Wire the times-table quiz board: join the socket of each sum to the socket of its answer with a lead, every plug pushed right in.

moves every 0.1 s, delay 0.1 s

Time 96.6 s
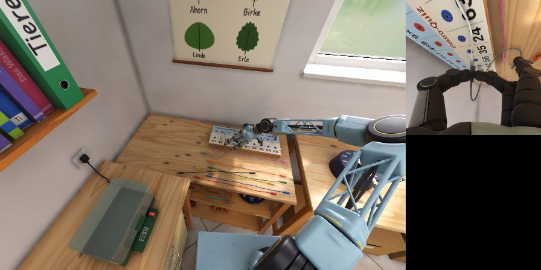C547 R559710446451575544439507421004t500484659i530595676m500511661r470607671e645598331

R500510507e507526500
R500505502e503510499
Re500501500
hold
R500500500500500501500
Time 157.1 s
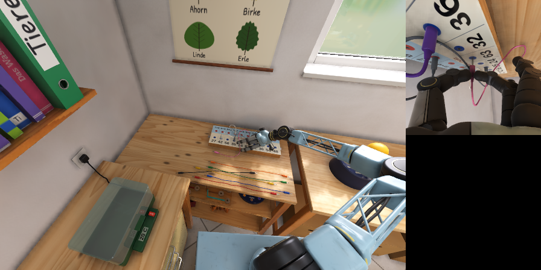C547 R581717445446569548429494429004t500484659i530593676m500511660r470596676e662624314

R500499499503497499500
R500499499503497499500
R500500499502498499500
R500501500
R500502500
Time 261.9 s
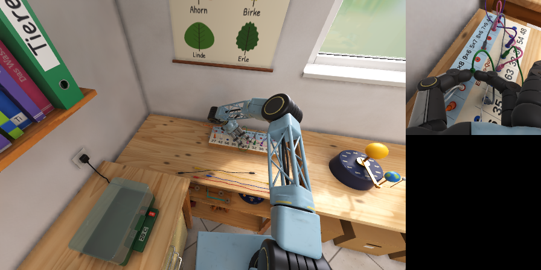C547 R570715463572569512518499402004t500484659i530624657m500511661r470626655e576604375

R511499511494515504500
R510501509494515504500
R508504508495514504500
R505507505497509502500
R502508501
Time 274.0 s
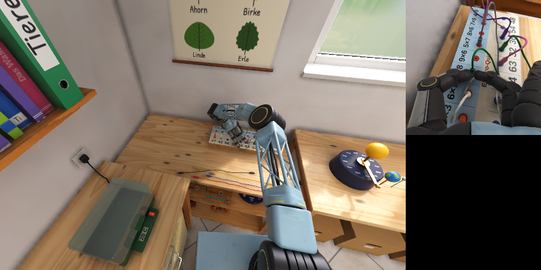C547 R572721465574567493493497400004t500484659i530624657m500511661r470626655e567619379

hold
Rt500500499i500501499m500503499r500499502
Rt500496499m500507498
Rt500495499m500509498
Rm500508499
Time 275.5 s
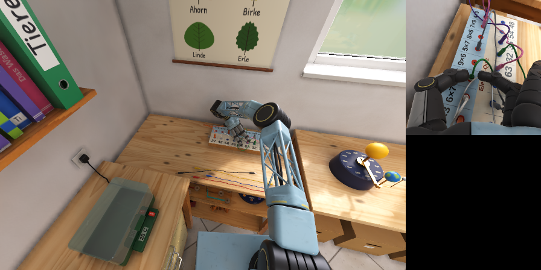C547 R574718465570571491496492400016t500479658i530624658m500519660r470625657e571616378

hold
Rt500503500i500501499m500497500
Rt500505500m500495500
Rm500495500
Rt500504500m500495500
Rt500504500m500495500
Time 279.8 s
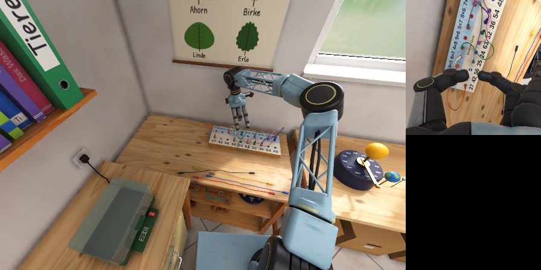C547 R560674453526596493503492400017t500479658i530624657m500519660r470623658e599583360

R522501443498499486500
R522500443498499485500e507472479
R522501443498500485500e504475481
R522503443499502485500e501476482
R522504443499502486500e499478483
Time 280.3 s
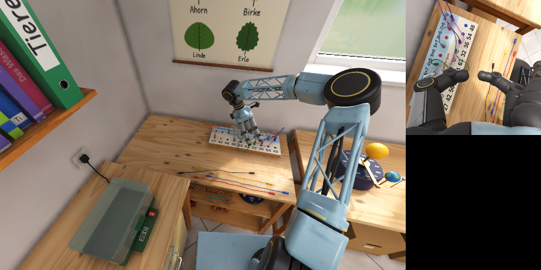C547 R571674423549587492503489401017t500479658i530624657m500519660r470623658e605567348

R522508443499503487500e499482486
R522513443499504488500e500487490
R522521445499505490500e502495495
R521529448498506492500e505505501
R519539454497507494500e507517509
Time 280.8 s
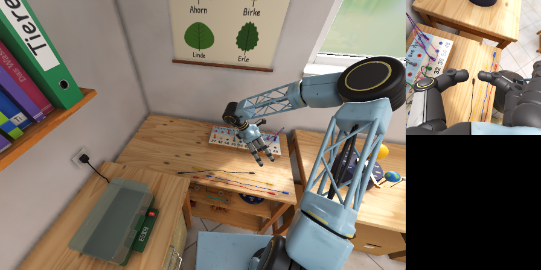C547 R582680394566574490496490401017t500479658i530624657m500519660r470623658e605558341

R515547462496507496500e509527516
R511555472496508498500e510538523
R508559481497509500500e509545526
R505557490498508500500e507546525
R502551496499506501500e504543521
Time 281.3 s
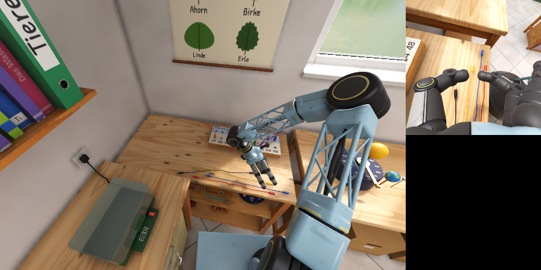C547 R589704376569569477482485403017t500479658i530624657m500519660r470623658e609573349

R500539499499504501500e503533515
R500527500500503501500e503523509
R500513500
R500504500
hold
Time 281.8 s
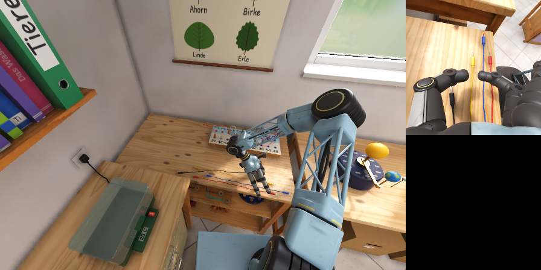C547 R590723375566569471475484405017t500479658i530624657m500519660r470623658e611588357

hold
hold
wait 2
R505504498
R510509495500499500500
R516514492500498501500
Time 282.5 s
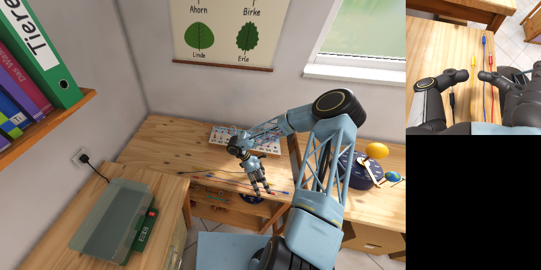C547 R590723375566569471475484404017t500479658i530624657m500519660r470623658e611588356

R519517490500497501500
R520519490
R517520492
R511516496
R506511497
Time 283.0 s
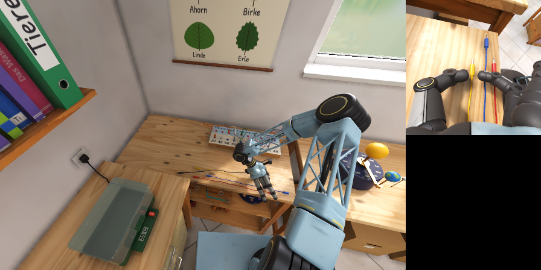C547 R599732370566570473478484404017t500479658i530624657m500519660r470623658e616593355

R502506499
Re504503499
hold
hold
R500500499t500500501m500498500r500501499
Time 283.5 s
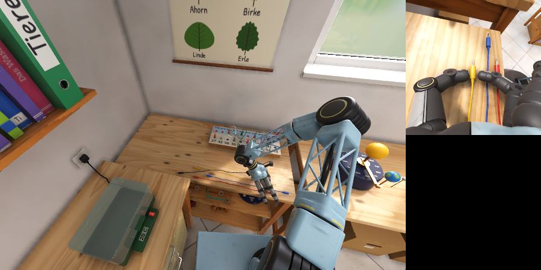C547 R601735370566570474478484404017t500479657i530624657m500519660r470623658e618595355

R500498499t500504501m500495500
Rm500495500
Rt500504500m500495500r500502498
Rt500504500m500495500
Rt500504500m500495500
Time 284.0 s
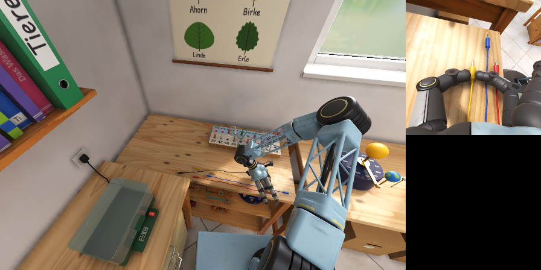C547 R601734369566570473478484404007t500483658i530624657m500513660r470622659e618594355

Rt500504500m500495500
Rt500502498i500499501m500495497r500502498
Rt500507494i500496504m500486490r500499501
Rt500512491i500493506m500478484r500495504
Rt500514491i500492506m500477484r500492506
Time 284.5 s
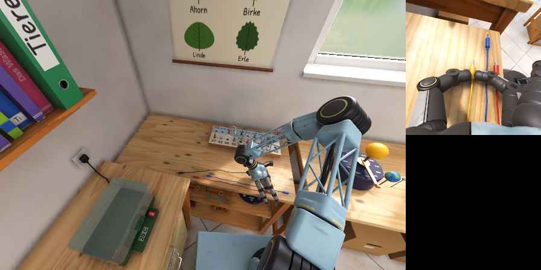C547 R601734369566570473478484404005t500484658i530622659m500511661r470621661e618594355

Rt500515491i500492506m500476484r500491507
Ri500492506r500492506
Rt500516490i500492505r500492505
Ri500492505r500496503
R500493500501500500500i500492505r500496502
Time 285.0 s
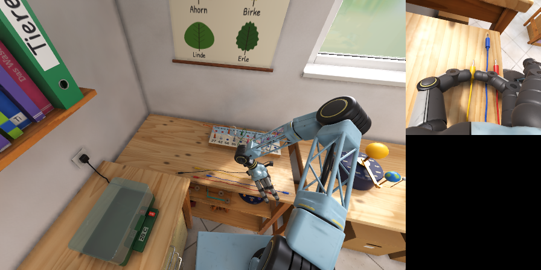C547 R601734369566570473478484404004t500484659i530609668m500511661r470608670e618594355

R500484500501499500500i500492505r500496502
R496471505504497501500i500492504r500498501
R491463512507496503500i500492504r500496502e500464483
R483463523511497506500e502464480
R477469533513498510500e504470480
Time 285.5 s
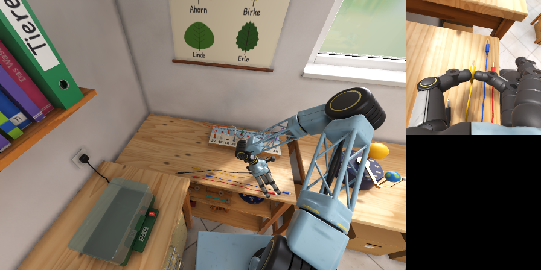C547 R598722373565573482483491402004t500484659i530597675m500511661r470603673e617584350

R473478541515499514500i500498501r500496502e508478481
R471484543515501516500e513487482
R472490542514502519500e518495482
R473493542514503521500r500497501e522501482
R474495541513504522500e527508482
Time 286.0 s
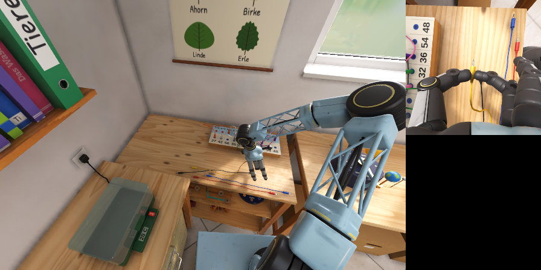C547 R584713394543590502481511402004t500484659i530595676m500511661r470598675e622574341

R475497541513504523500e530516483
R475500540512504525500r500498501
R476501539512505526500
R476501539511506526500
R476501539510507526500
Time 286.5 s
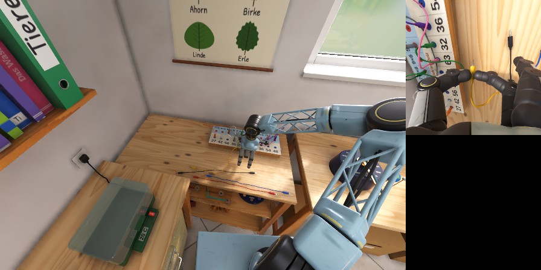C547 R569711416505598520465520409004t500484659i530595676m500511661r470595676e635582334

R476502538510507527500e533550488
R476502538510507527500
R476503538509507527500
R474503540509507526500
R475504539508506524500
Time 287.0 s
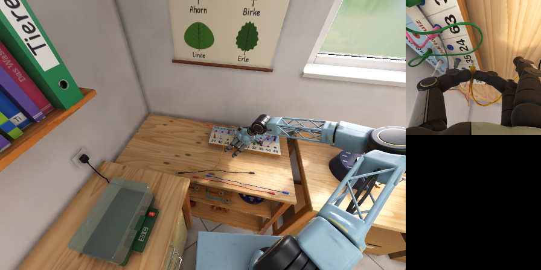C547 R556711436466587536445513417004t500484659i530595676m500511661r470595677e649605330

R477505537507506520500
R482508530505505515500
R489511522503504511500
R496510513502503506500
R499505505501502503500
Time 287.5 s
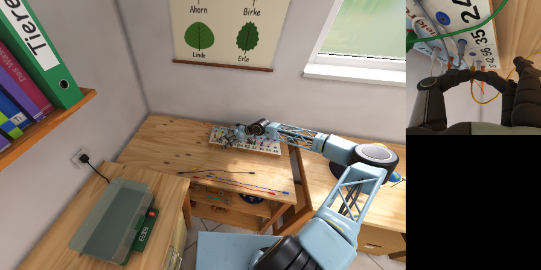C547 R547714452447571547436503423004t500484659i530595676m500511661r470594677e650629332

hold
hold
hold
R500501500
hold
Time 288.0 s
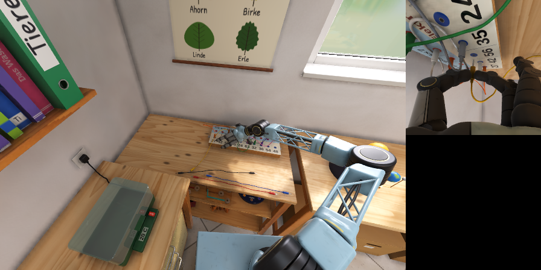C547 R547715453447570548435503424004t500484659i530595676m500511661r470594677e650631332

hold
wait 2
R500502500500499500500
R500504500501499499500
R500505500501499499500
R499504500
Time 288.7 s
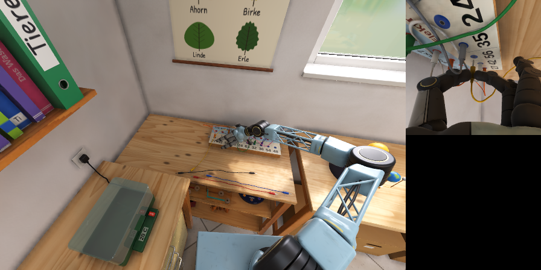C547 R546716453447570548436504423004t500484659i530595676m500511661r470594677e650632332

R500504500500499500500
R500504500
R500504499
R500503499
R500503500
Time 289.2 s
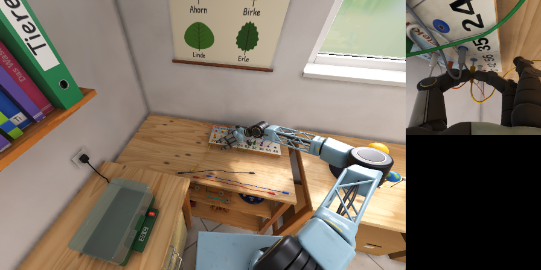C547 R547718453447570547437504423004t500484659i530595676m500511661r470594677e650634332

R500503500
R499504500
R500504500
R500505500e499505501
R500505500e500505500
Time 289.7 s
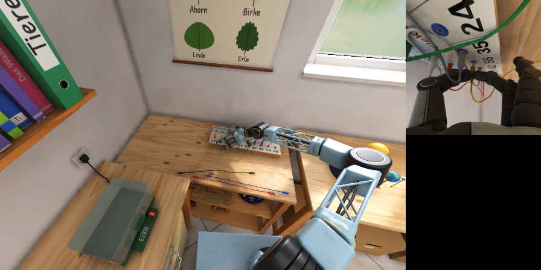C547 R547720453447570547437504423004t500484659i530595676m500511661r470594677e650635333

R500506500e500503500
Re500502500
R500502500
hold
hold
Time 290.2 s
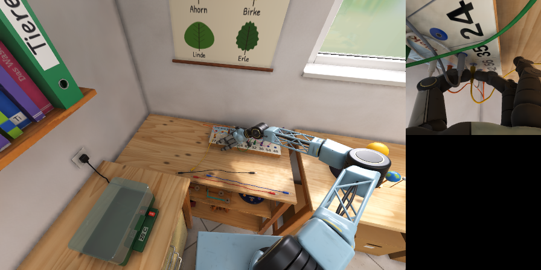C547 R546721453447570547437504423004t500484659i530595676m500511661r470594677e650636333

R500500500
hold
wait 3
Rt500512492i500507496m500482488r500508496
Rt500503497i500519489m500496495r500517491
Rt500497499i500522487m500505499r500528482
